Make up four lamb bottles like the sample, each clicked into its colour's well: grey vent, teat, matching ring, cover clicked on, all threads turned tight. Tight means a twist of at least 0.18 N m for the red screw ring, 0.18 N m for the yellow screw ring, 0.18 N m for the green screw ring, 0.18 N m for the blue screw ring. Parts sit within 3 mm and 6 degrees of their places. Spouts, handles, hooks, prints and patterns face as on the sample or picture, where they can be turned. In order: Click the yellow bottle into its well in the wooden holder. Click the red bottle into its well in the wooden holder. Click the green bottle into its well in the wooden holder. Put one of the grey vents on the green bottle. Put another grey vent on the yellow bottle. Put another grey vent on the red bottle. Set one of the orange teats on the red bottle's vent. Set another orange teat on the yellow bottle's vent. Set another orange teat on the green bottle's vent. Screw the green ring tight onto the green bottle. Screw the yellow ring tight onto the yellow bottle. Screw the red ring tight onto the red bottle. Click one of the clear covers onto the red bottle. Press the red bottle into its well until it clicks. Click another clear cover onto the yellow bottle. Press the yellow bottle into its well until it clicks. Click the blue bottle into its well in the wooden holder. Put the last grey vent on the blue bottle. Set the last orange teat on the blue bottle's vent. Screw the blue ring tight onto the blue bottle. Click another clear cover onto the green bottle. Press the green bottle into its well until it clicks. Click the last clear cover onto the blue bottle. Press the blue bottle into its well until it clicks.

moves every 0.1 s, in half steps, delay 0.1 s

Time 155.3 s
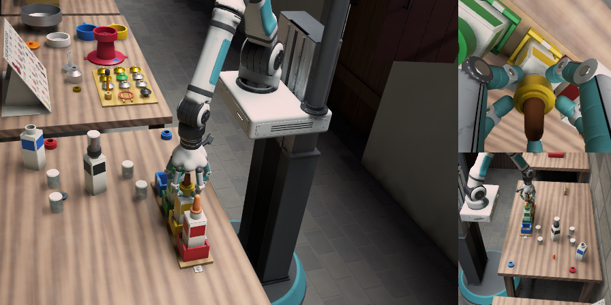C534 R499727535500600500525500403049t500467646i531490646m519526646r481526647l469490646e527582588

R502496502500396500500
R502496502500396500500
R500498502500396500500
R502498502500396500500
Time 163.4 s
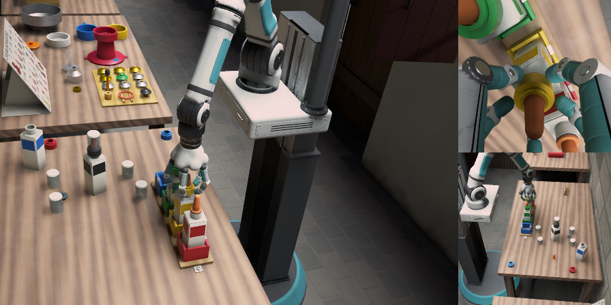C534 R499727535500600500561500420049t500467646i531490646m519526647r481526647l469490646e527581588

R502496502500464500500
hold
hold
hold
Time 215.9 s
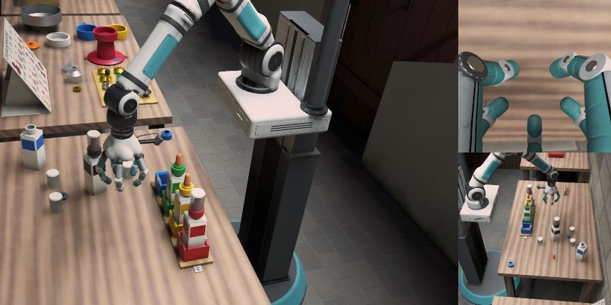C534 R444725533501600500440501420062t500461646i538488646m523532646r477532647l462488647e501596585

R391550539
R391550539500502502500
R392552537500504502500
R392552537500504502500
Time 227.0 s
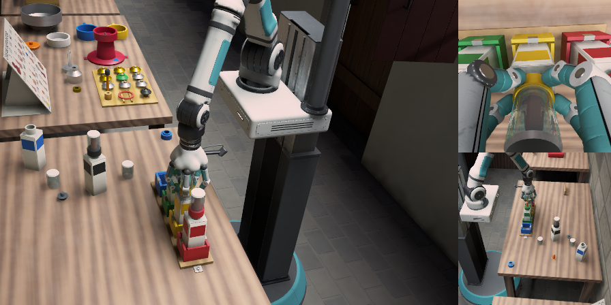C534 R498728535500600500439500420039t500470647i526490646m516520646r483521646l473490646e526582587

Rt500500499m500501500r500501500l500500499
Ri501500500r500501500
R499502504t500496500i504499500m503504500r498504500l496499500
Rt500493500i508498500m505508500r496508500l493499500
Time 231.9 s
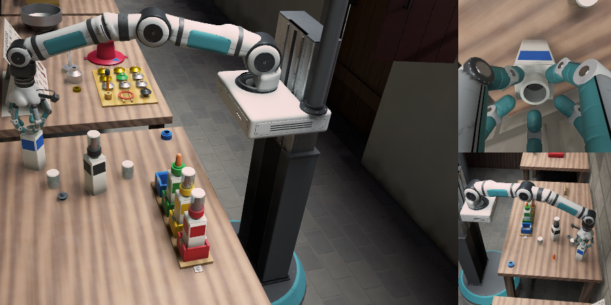C534 R365732602500600499410500456044t500470646i529491647m518524647r482524647l471491647e462641616

Rt500505500i495501500m496495500r504495500l506502500
Rt500505500i495502500m496495500r504495500l506502500
Rt500505500i495502500m496495500r504495500l506502500
Rt500505500i495502500m496495499r504495499l506502499
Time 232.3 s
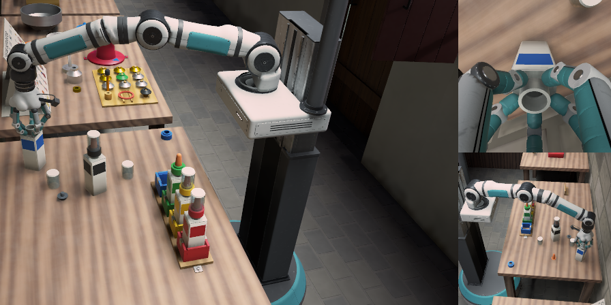C534 R365733602500600499410500456031t500476647i524492647m514519647r486519647l478493647e462642616

Rt500501500i499501500m498498499r502497499l503501499
Rt500509495i487504493m491488492r509488492l514505492
Rt500517490i476508485m484478484r516478484l525508484
Rt500523486i469510478m480473477r520472477l532511477
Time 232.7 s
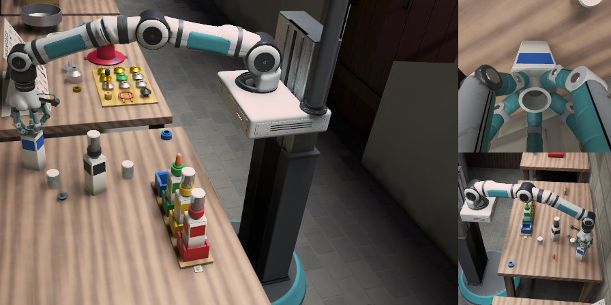C534 R365733602500600499410500456027t500478646i522493646m513517647r488517647l480493647e462642616

R502492502500498500500
R502478502i470509480r519474478
R508458501500496500500
R520440504500492500500l530511478
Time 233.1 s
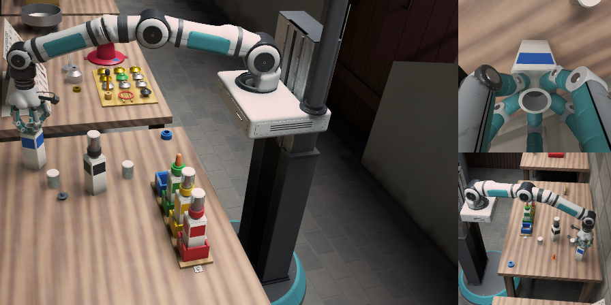C534 R365727602500600500411500454026t500478646i521494646m513517646r488517647l481493646e462639616

R537440509500490500500
R556460514500490500500
R568478516500490500500
R582484519500490500500
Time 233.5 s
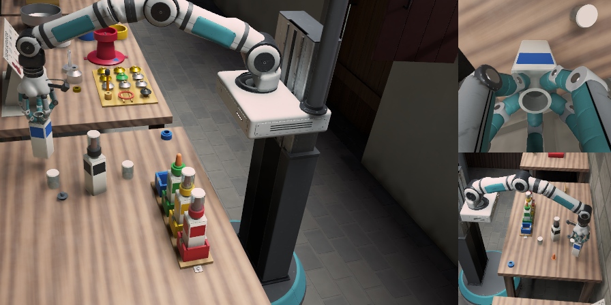C534 R378720605500600500415500447026t500478646i521494646m513517646r488517647l481493646e470618617

R594486519500490500500
R605488515500490500500
R617488507500488498500
R624486498500486498500
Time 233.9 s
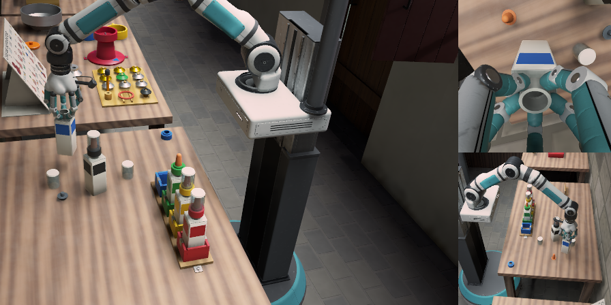C534 R401717607499600499420499440026t500478646i521494646m513517646r488517647l481493646e483598619

R626486486500486498500
R626488476500486498500i470508480r518473478
R624488466500486498500
R621486461500486498500
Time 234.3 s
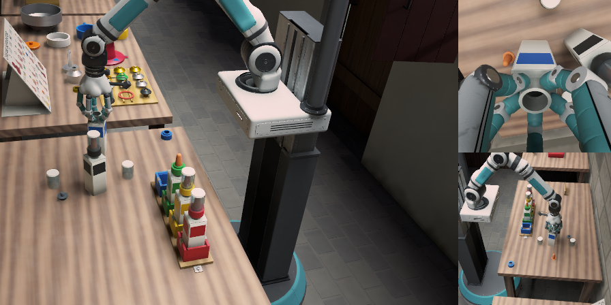C534 R425715602499600500426499432026t500478646i521493646m513517646r488517647l481493646e500584618

R621486459500486498500
R621486459500486498500
R619486459500486498500
R619486459498488498500
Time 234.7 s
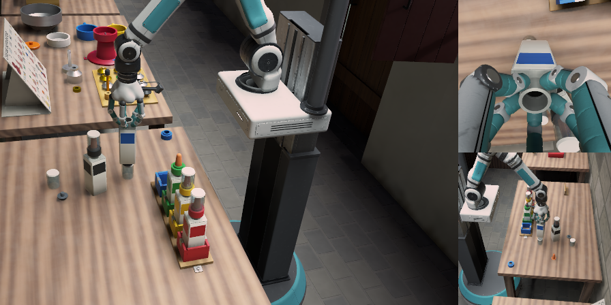C534 R455712591499600500435500424026t500478646i521493646m513517646r488517647l481493646e518575617

R619486459498488498500
R613490462500486498500
R599496467500488498500
R576504473498490498500
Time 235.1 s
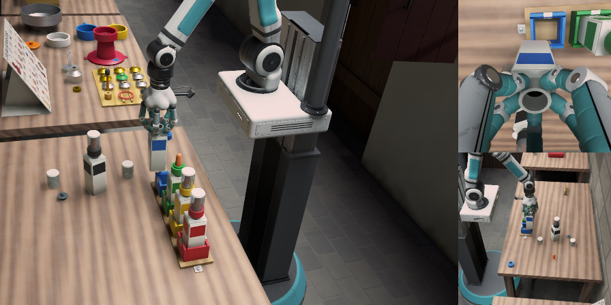C534 R478711583499600501442500419026t500478646i521493646m513517646r488517647l481493646e533571619

R543514486498492498500i470507480r519474478l530512479
R517518495
R504512499
hold
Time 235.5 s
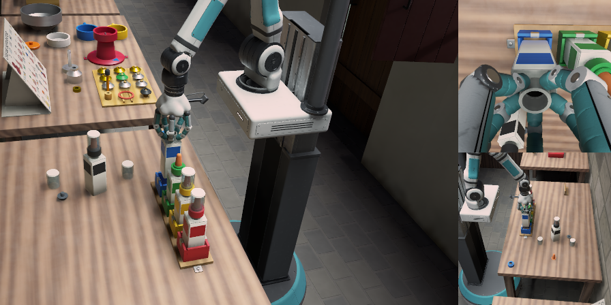C534 R482714581500600500444500417026t500478646i521493646m513517646r488517647l480494646e534571618

hold
hold
R497510504
R495524503
R497540504
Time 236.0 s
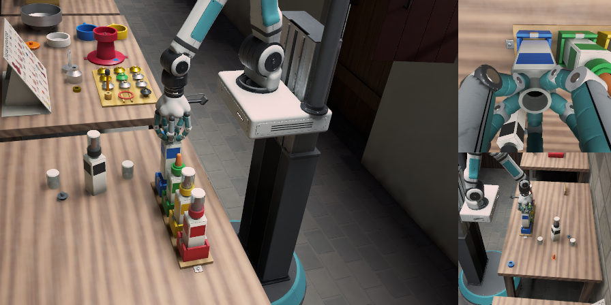C534 R482716582500600500444500417026t500478646i521493646m513517646r488517647l480494646e531572616

R500548502
R502550502
R502548502
R501542504
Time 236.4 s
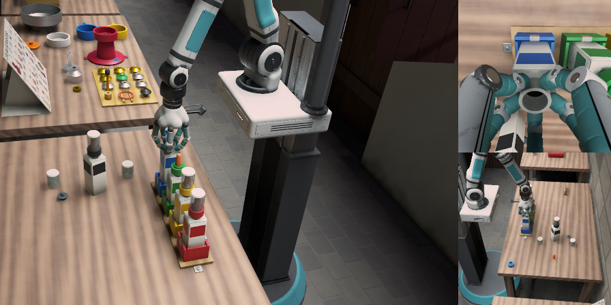C534 R482726582500600500444500417026t500478646i521493646m513517646r488517647l480494646e521575609

R499534504
R500528502
R504532503i471509480l531510478
R502532502
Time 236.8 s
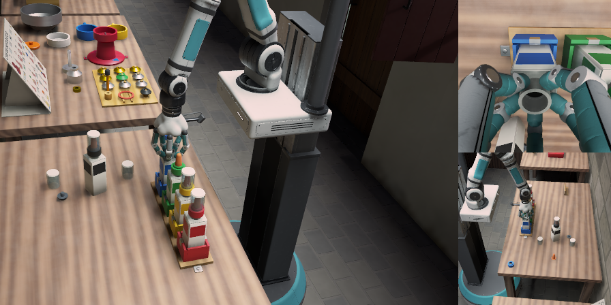C534 R482731582500600500444500417026t500478646i521493645m513516646r488516646l481493646e518577607

hold
hold
R502516502500504500500t500511494i484505492m489486491r510486491l516506491
R502502502t500501500i499500500m500499500r500499500l501500500
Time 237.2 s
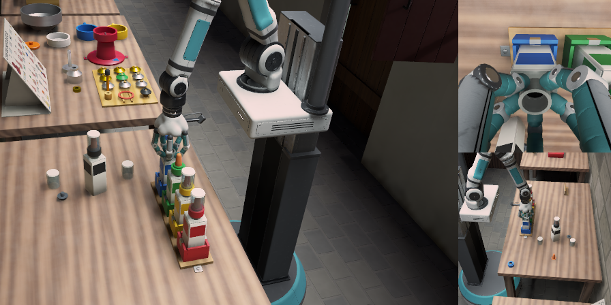C534 R482731582499600500443500418027t500477646i522493645m514516646r488517646l480493646e518577607

R502502502t500499500i500501500m500501500r499500500l499500500
Ri500501500
R502504502500502500500t500500499i500500499r500500499
Rt500500499m500501500l500500499
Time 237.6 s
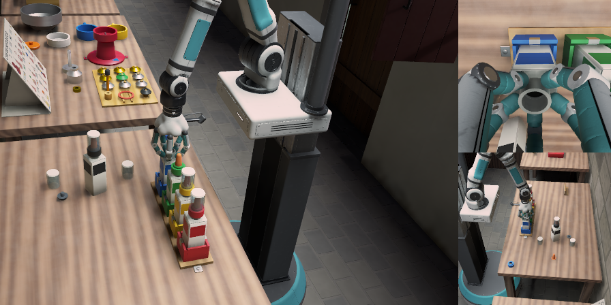C534 R482731582500600500442500418030t500475646i524492646m515518646r487518646l479493646e519577607

R502504502t500496500i504499500m502504500r497504500l496499500
R502502502t500494500i506498500m504507500r495507500l492498500
R502490502500498500500t500492501i507498501m504508501r494508501l491497501
R502474502500496500500t500493501i506498501m504508501r494508501l491497501
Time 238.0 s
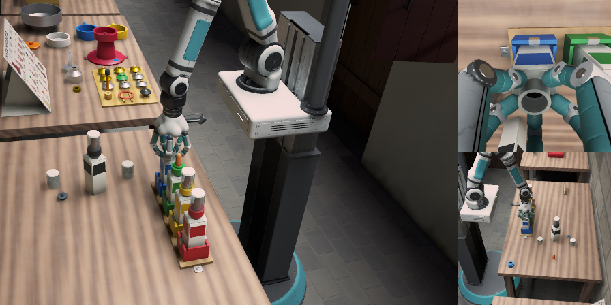C534 R482731582500600500443500418041t500470646i528491645m517523646r484523646l473491646e519577608

R500454502t500498501i502500501m501503501r498502501l497499501
R496444497t500502500i499501500m500500501r500499500l501500500
R481460484498504500500t500503500i498501500m499498500l502501500
R459486466498510500500t500502500i498500500
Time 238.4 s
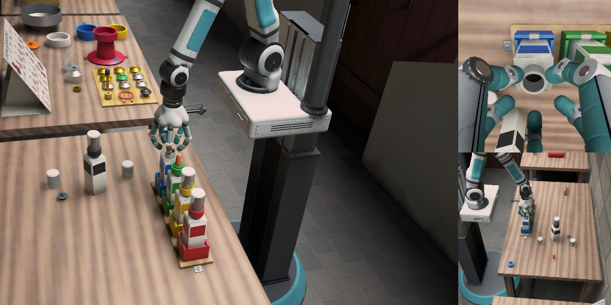C534 R479721579499600499442499419045t500470646i529491646m518525647r482525646l471490646e526573612

R437506446500516498500r501499500
R421518431500518498500
R412522423500520500500
R409522420500522502500
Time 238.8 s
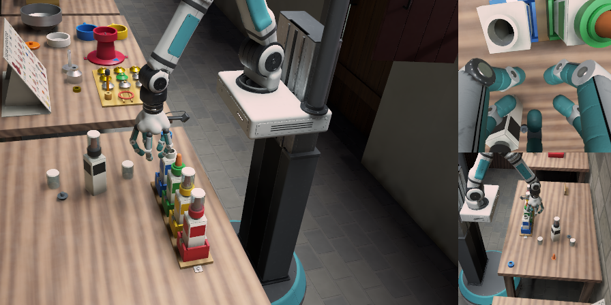C534 R464724565501600500432501426044t500470646i529490646m518524646r482524646l471491646e513581602

R409520420500522502500
R408520422498522502500
R408520422498522502500
R407520428498522502500
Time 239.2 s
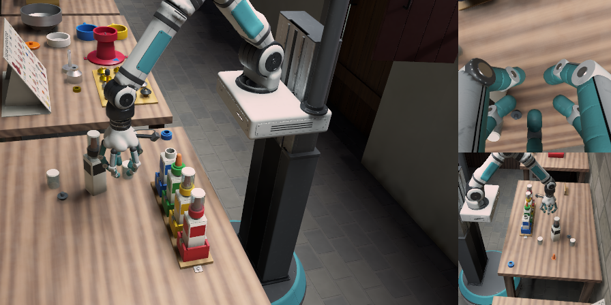C534 R443729547500600500421501439044t500470646i529490646m518524646r482524646l471491646e500594591

R407520455500522502500
R406518491500522502500
R404516533498522502500
R403514564498522502500
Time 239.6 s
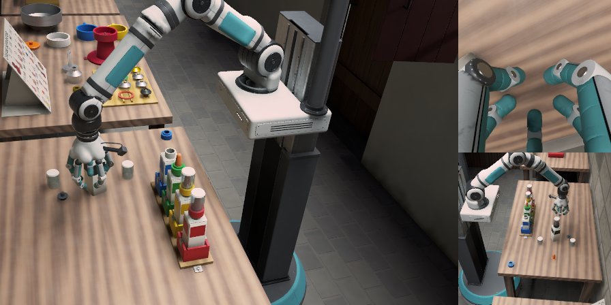C534 R422734544500600500411500453044t500470646i529490646m518524646r482524646l471491646e488607588

R403514578498520502500
R409518577500520500500
R428536562500516500500
R449556544500512502500
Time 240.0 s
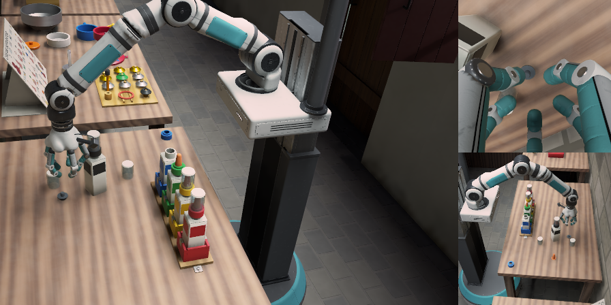C534 R402739559501600500406501467044t500470646i528490646m518524646r482524646l471491646e477617594

R473572524
R490578510
R499562504
R502536500
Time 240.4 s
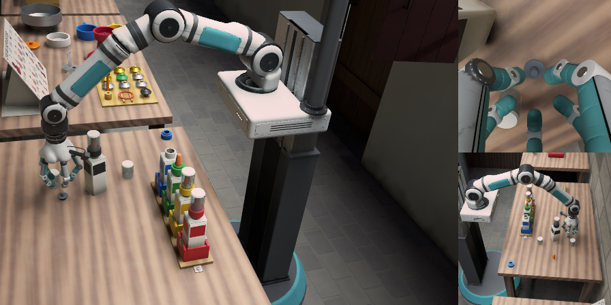C534 R398755562500600500405500469044t500470646i528490646m518524646r482524646l471491646e472628594

R504514501
hold
R502498502
hold
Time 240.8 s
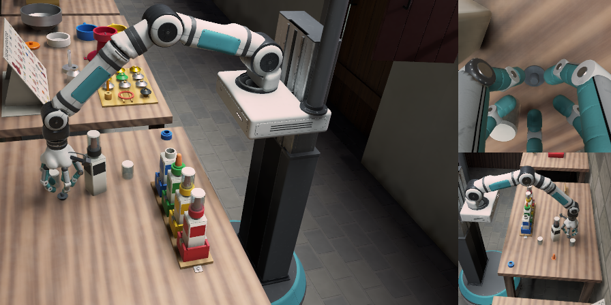C534 R398757562500600500405500469044t500470646i528490646m518524646r482524646l471491646e471630594

Rt500501500m499499500r501499500l501500500
R502504502t500504500i496502500m497496500r503496500l504501500
R502512502
R502524502t500504500m497496500r503496500l504501500
R502532502t500504500i496501500m497496500r503496500l504502500
R502528502t500504500i496501500m497496500r503496500l504502500
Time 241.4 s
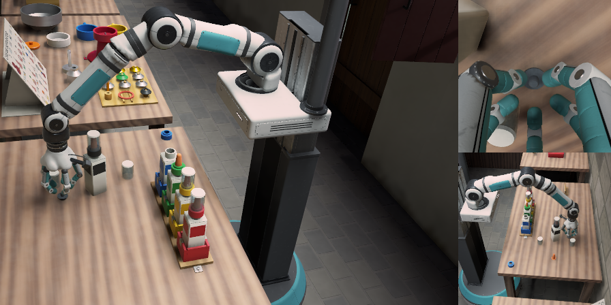C534 R399761562500600500405500469034t500474646i525492646m515520647r485520647l475492646e470634594

R502518502t500504500i496501500m497496500r503496500l505502500
R502506502t500504500i496501500m497496500r503496500l505501500
Rt500504500i496501500m497496500r503496500l505501500
Rt500504500i496501500m497496500r503496500l505501500
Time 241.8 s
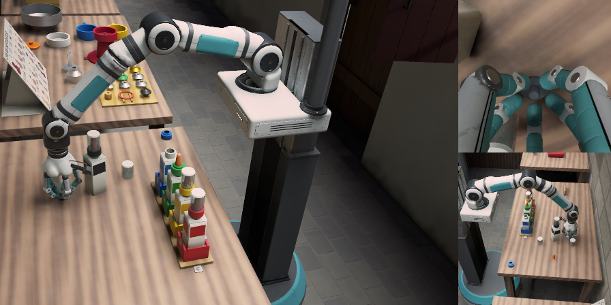C534 R399765562500600500405500469024t500479646i521493646m512516647r489516647l480494647e470635593

Rt500504500i496501500m497496500r503496500l505502500
R502500502t500504500i496502500m497496500r503496500l505502500
R502502502t500504500i496502500m497495500r503495500l505502500
Rt500504500i495502500m497495500r503495500l505502500
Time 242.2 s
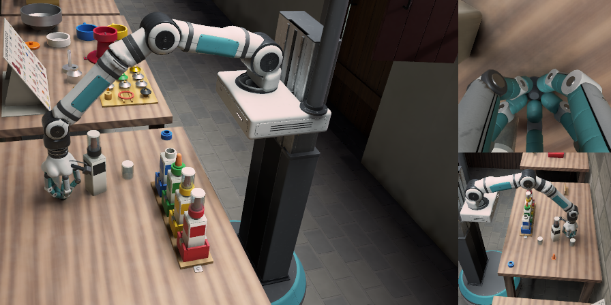C534 R399765562500600500405500469013t500484646i516495647m508512647r492511647l486495647e470636593

Rt500505500i495501500m496495499r504495499l506502499
Rt500499500i495501500m499499499r501499499l501500499
Rt500502499i498501499m497497498r503497498l503501498
R502498502t500505497i494502496m494493495r505493495l508503495
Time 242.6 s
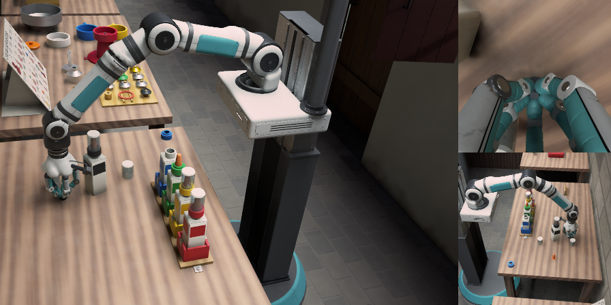C534 R399765562500600500405500469010t500485647i513496648m507510648r493510648l487496647e470636593

R502488502i495502496m495493496r505493496l508503496
R502474500500498500500t500504498m496494497r504494497l507502497
R509460496500494500500l506502497
R519454487500490500500
